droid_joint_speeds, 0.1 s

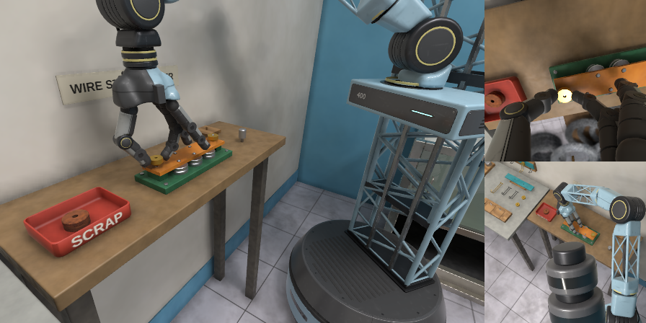R joints 26 53 47 89 -43 59 -171, 789 48 73, -4 -1 -100, -91 -42 4, 23, tips 0 -26 175, 30 98 176, 0 21 178, -30 107 171. Torso joints 483. Camera 785 585 307, -31 -85 -43, -95 32 4

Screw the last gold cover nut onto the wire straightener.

[-0.01, 0.01, -0.01, -0.01, -0.01, 0.00, 0.00, 0.94, 0.000, 0.000, 0.000, 0.000, 0.000, 0.000, 0.000, 0.000, 0.000, 0.000, 0.000, 0.000, 0.000]
